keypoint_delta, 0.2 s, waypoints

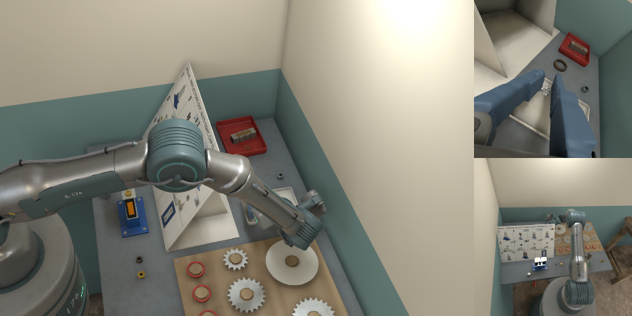R 97 1090 888, -36 48 80, 87 -15 48, 16. Base. Camera 1145, 3 73 68, 100 -4 0

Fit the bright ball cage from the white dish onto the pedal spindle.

R522473404504501502496502498 B500500500
